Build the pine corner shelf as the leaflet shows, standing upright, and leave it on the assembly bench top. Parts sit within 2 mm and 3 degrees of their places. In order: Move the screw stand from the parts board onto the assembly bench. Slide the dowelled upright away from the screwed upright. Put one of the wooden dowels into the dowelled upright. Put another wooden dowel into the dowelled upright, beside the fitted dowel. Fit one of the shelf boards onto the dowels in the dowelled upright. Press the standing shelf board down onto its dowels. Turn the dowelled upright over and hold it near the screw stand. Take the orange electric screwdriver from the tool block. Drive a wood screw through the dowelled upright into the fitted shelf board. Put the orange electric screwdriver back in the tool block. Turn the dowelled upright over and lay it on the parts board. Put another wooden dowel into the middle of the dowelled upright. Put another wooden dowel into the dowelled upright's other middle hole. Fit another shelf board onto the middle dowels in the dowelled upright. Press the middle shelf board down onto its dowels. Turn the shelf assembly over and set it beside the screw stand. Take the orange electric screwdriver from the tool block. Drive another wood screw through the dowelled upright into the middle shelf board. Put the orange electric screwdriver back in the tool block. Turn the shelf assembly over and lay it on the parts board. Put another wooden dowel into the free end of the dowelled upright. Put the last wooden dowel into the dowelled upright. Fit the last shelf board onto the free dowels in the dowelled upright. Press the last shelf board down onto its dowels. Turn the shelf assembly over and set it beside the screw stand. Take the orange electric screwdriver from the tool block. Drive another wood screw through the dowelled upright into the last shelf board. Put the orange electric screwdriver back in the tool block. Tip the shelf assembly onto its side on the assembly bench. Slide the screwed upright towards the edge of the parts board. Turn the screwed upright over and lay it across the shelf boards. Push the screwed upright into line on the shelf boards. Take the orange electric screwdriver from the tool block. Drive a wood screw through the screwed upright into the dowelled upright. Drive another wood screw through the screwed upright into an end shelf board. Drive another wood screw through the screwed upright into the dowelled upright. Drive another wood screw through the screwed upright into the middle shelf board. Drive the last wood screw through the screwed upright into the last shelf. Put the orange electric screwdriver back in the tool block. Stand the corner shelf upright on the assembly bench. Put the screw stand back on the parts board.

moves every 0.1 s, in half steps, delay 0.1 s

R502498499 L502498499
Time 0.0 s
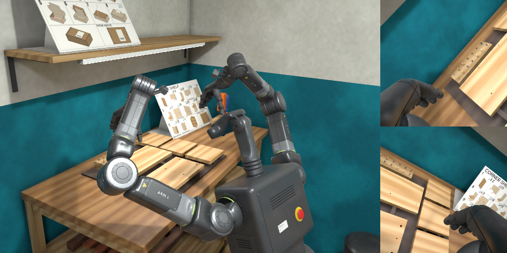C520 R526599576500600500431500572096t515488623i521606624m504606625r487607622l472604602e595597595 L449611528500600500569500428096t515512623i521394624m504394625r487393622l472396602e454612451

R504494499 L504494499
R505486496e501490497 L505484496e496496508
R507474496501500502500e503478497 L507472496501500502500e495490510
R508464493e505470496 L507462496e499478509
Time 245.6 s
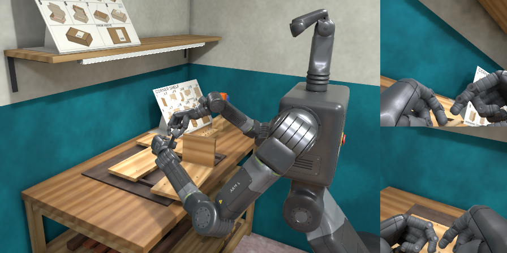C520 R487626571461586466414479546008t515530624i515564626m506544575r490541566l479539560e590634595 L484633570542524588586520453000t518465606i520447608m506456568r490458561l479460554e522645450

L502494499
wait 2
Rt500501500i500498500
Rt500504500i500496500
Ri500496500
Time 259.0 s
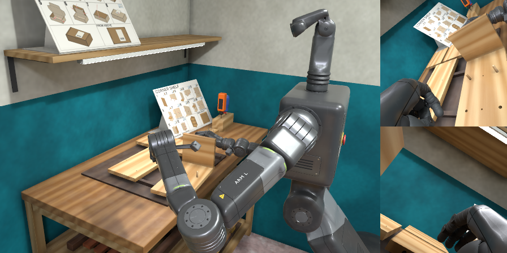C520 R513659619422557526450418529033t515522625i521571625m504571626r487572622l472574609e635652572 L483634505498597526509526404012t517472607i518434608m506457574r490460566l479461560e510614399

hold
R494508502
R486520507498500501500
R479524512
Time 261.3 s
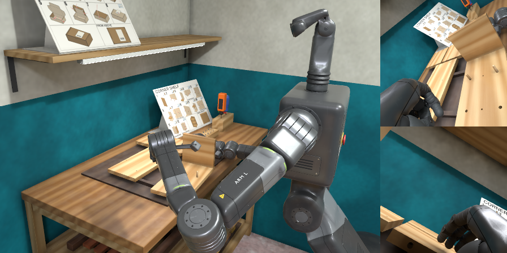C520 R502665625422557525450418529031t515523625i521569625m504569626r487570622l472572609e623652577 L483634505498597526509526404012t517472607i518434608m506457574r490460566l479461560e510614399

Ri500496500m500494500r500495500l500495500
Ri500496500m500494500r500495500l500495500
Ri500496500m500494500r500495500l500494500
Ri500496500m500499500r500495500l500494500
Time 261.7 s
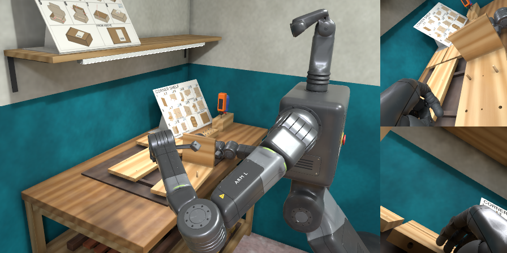C520 R502665625422557525450418529026t515523625i521564625m504562626r487563622l472566609e623652577 L483634505498597526509526404012t517472607i518434608m506457574r490460566l479461560e510614399

Ri500496500r500495500l500494500
Ri500496500r500495500l500494500
Ri500495500r500499500l500494500
Ri500495500l501494500
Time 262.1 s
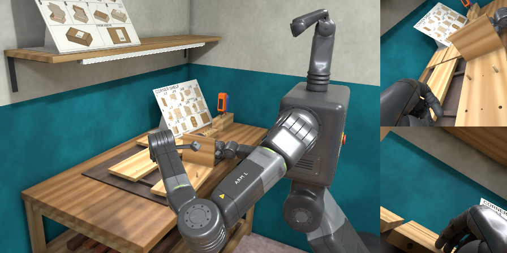C520 R502665625421556526451418529024t515522625i521560625m504562626r487560622l472559610e623652577 L483634505498597526509526404012t517472607i518434608m506457574r490460566l479461560e510614399

Ri500495500r500500499l501495500
Rt500507499i500498499m500498499r500498499l501500500
Rt501517496i500494497m500495498r500497499
Rt502526493i499489495m500493497
Rt503529491i499487495m500492497r501496499
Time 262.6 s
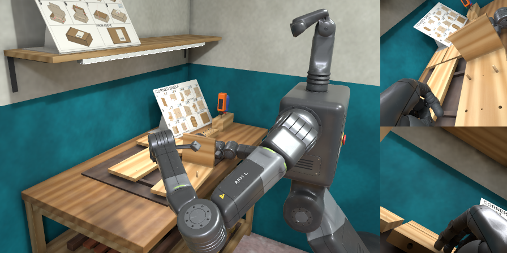C520 R502665625421556526451418529021t515523625i521557625m504561626r487560622l473555610e623652577 L483634505498597526509526404012t517472607i518434608m506457574r490460566l479461560e510614399

Rm501491496
Rm501490496r501495498
Rt503526492
hold
hold
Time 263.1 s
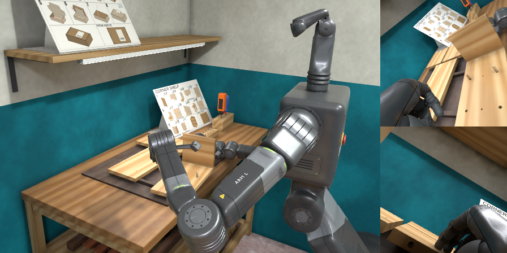C520 R502664625421556526451417528018t515526624i521557625m504562626r488560622l473556610e623652577 L483634505498597526509526404012t517472607i518434608m506457574r490460566l479461560e510614399

Li500500501
Lt501504507i499493509m499500509r500501503
Lt501517516i499479517m498490530r500502518l501502510
Lt500531517i501467515m498463547r497481546l500495533
Lt500534509i504472507m498440540r496445552l496466547
Lt498523502m499454522r496438536l491438533
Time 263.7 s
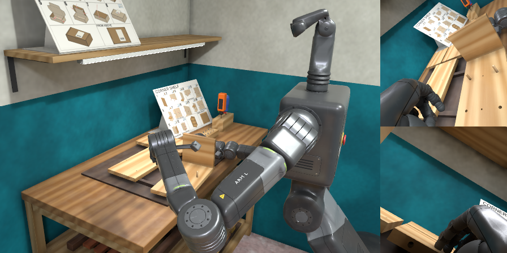C520 R502664625421556526451417528018t515526624i521557625m504562626r488560622l473556610e623652576 L483634505498597526509526404043t518488622i516413625m505448605r490461587l480464572e510614399

Lt498512498i503493498m500472503r500451510l494446512
Lt498504499i501496499m500488499r501481499l497468496
Lr501491498l500489495
Ll500493497
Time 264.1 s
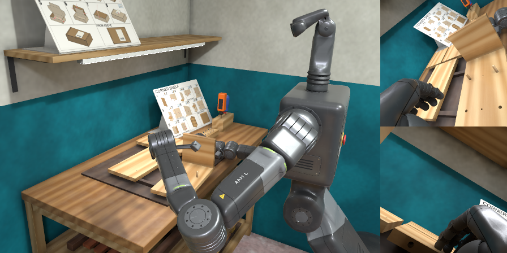C520 R502664625421556526451417528018t515526624i521557625m504562626r488560622l473556610e623652576 L483634505498597526509526404096t516512623i521395624m504398625r487397622l472403606e510614399

R499498503 L499498503502500499500t500493501i500508501m500505500r500502500l500502501
R499478503 L493492511506498492500t500487501i500512501m500511500r500510500l500506503
R499456503 L486484522509498484500t500485501i500512500m500513500r500512500l500511505
R499436503 L481478532513496476500t500488500i500511500m500512500r500511500l500511503
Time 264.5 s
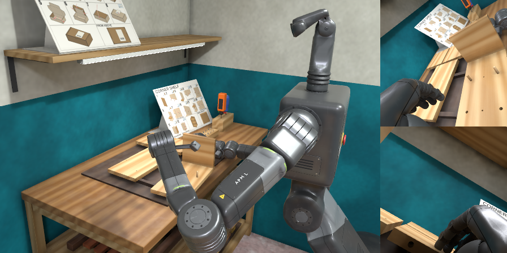C520 R502663625421556526451418529017t515527624i521557625m504561626r488560622l473556610e623652577 L483633505500596527510527404090t515505624i521402625m504399625r487398622l473402606e510614400

R501422502t502522493i500485494 L479474537516496473500t500488500i500512500m500512500r500512500l500511502
R500412500494498500500 L478472539517494471500t500487500i500513500m500512500r500512500l500511500
R499412498487494500500 L478472539519494470500t500487500i500512500m500512500r500512500l500512500
R496414489481490500500i498486494l500498499 L476472540519494470500t500489500i500512500m500512500r500512500l500504500
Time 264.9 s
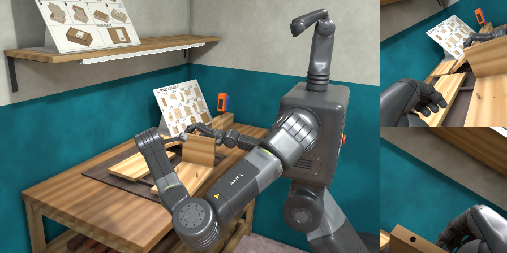C520 R501648625422557524450419530011t516531624i522556625m504557624r488557621l473556610e624649581 L479628513516591538518535408059t515489624i521417625m504415625r487414622l473417609e507618408

R494422481475488500500 L476474540519494470500t500492500i500505500m500510500r500511500l500505500
R490428472473488501500 L478474539519494470500t500498500i500504500m500505500r500505500
R488430466471486502500 L478474539521494468500t500502500i501500500m501500500r500503500
R487434462471486502500 L478472539519494470500t500497499i500504500m500501500
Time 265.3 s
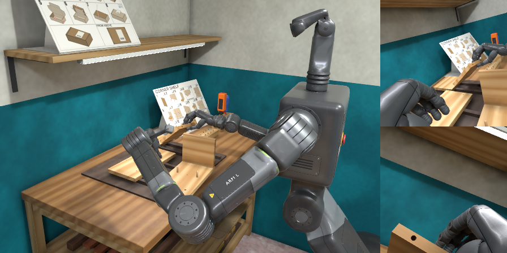C520 R500632621421560508447425539010t516531624i521556625m504556624r488556620l473555609e624643591 L474623522534579551531541414037t515479625i521427625m504427625r487427622l473425609e505622417

R486436460471486502500 L478474539519494470500t500498500i500501500
R487438456473486501500 L478474539519494470500t500497500i500501500m500501500
R486440454473486501500 L478474539519494470500t500494499i500503499m500502499
R484440453471486502500t500520493i499485493m500496498r500500501l502499500 L479474539519494470500t499500500i500499500m500501500
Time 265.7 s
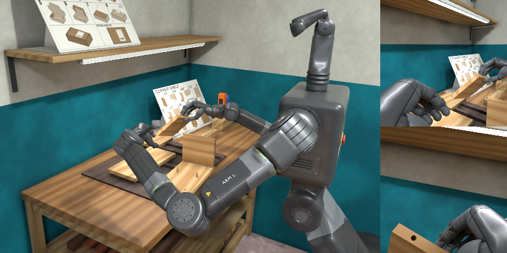C520 R497620612421559488443434549010t516531624i521556625m504556624r488556620l473555609e620639597 L470617531548562562544545422034t515477624i521429625m504428625r487428622l473426609e504625427

R484444453471488502500 L481476538519496470500i500499500
R485444450471488502500 L479476539519494470500t500503501
R485446450473486501500r500498499l500499500 L480474541519494470500
R485446450473486501500 L482474540519494468500
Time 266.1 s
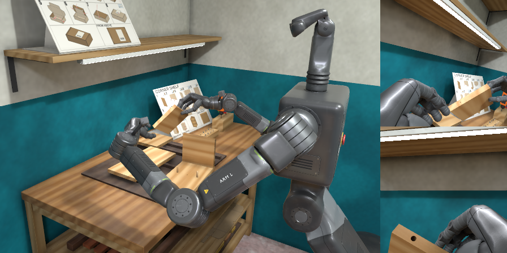C520 R493608601422554468438445556010t516531624i521556625m504556624r488556621l474555609e612637599 L465611540557540571557544430033t515477624i521429625m504429625r487428622l473426609e503628438

R484446453473488501500 L481476538519494470500
R486450458475488500500 L481478536518494473500
R489456462477490501500 L484480533516496473500
R492466471481492500500 L488482527512496479500
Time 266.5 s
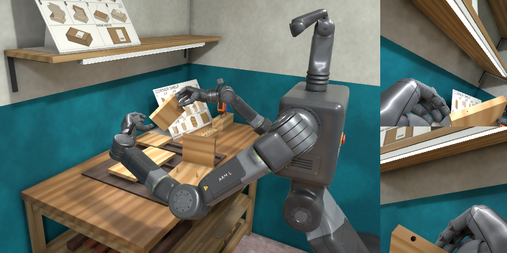C520 R489597591426546451433457560010t516531624i521556625m504556624r488556621l474554609e603635599 L461605549561517578568539438034t515478625i521429625m504429625r487428622l473426609e504629448

R494472477487494500500 L494486519510496486500
R498482488 L499490509506498492500
Rm500497499
R502496499498500501500
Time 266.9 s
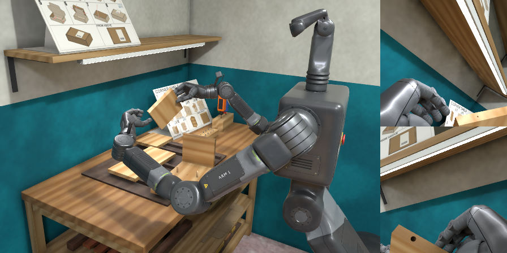C520 R488591586429542444430463561010t515530624i521556625m504556624r488556621l474554609e598634598 L459603554560504580574535442034t515478625i521429625m504429625r487428622l473426609e505630454

L501498497
hold
R501498497 L503500503500502500500
L506508523502508495500
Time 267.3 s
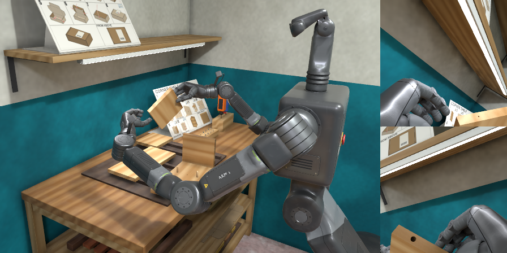C520 R488591586429541443430463561011t515531624i521556625m504556624r488556621l474554609e598634598 L459603554560504580574534442034t515478625i521429625m504429625r487428622l473426609e505630454

L511516545505514490500
L521518554505514490500
L531510555504510492500e507492544
Ri499485493m500498499l499500500 L543502551e510502530
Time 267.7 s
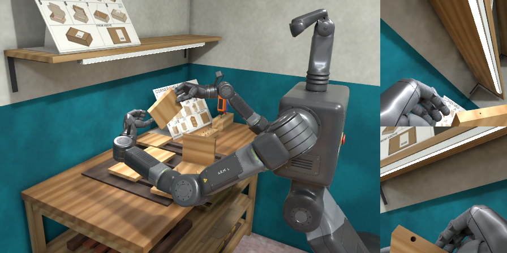C520 R488591586429541443430463561011t515531624i521556625m504556624r488556621l474554609e598634598 L461605562566498575571532437034t515478625i521429625m504429625r487428622l473426609e506628463

L545496546e514508523
R503496497 L541496539e513508519
L532498531500500500500
L518498515
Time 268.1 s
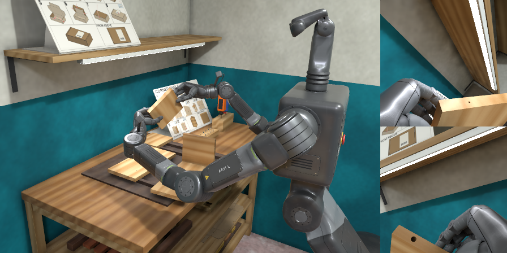C520 R488591586429541443430463561011t515531624i520556625m504557624r488556621l473555609e598634598 L470606572568497573570531436034t515478625i521429625m504429625r487428622l473426609e509629468

hold
hold
hold
hold
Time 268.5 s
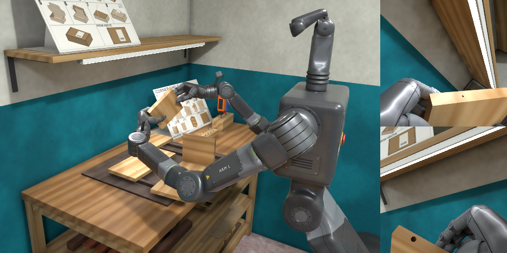C520 R488591587429541443430463561011t515531624i520556625m504557624r488556621l473555609e598634598 L472606574568497573570531436034t515478625i521429625m504429625r487428622l473426609e509629469

hold
L501496496
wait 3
Lt500495500i500502500m500503500r500504500l500503500
Lt500494500i500504500m500505500r500505500l500505500
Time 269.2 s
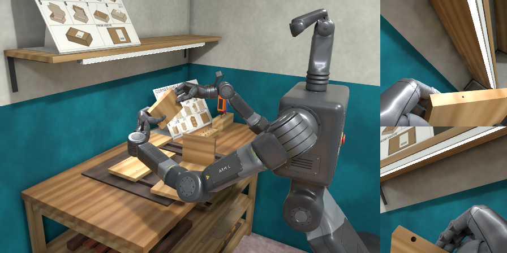C520 R488591586429541443430463561011t515531624i520556625m504557624r488556621l473555609e598634598 L472606574568497573570531436034t515478625i521429625m504429625r487428622l473426609e509629469

Lt500494499r500505500l500505500
Ri500484493m500498500l500499499 Lt500495499i500504500m500505500r500505500l500505500
Lt500495500i500504500m500505500r500505500l500505500
Lt500497500i500504500m500505500r500505500l500505500
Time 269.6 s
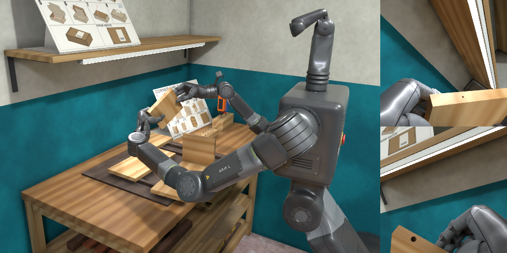C520 R488591586429541443430463561011t515531624i520556625m504557624r488556621l473555609e598634598 L472606574568497573570531436023t515471624i521433625m504434625r487434622l472431609e509629469

Lt500498500i500504500m500505500r500506500l500505500
Lt500496500i500504500m500505500r500506500l500505500
Lt500501500i500504500m500505500r500506500l500505500
Li500504500m500499500r500501500l500505500
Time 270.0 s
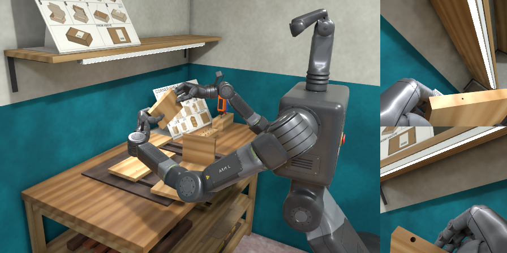C520 R488591586429541443430463561011t515531624i522556625m504557625r488556621l473555609e598634598 L472606574568497573570531436015t515469624i521438625m504440625r487440622l472438609e509629469

Li500504500l500505500
Li500505500l500505500
Lt500497500i500501500m500502500r500502499l500502500
Lt501489497i500504498m500504499
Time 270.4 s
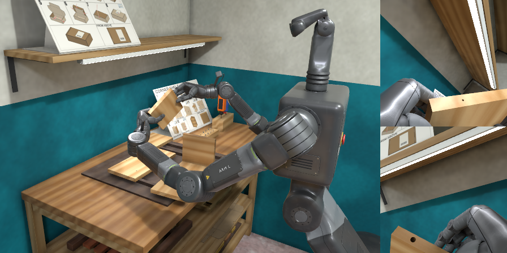C520 R488591586429541443430463561011t515531624i522556625m504557625r488556621l473555609e598634598 L472606574568497573570531436015t515470624i521441626m504439625r487441622l472444609e509629469

Rt500520493l501499500 Lt501481494i499507497m500506498r500503499
Lt502479493i499510496m501505498r501503499
hold
Li500511496m501506497r501504499l501502499
